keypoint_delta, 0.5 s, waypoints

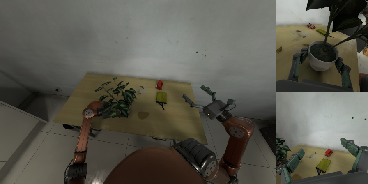R 342 456 355, -44 7 89, 90 -3 44, 138. L -105 690 349, 87 37 32, 35 -1 -94, 90. Camera 743, 0 80 60, 100 0 0

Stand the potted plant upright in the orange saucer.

R500500499 L441454498499502529482500512
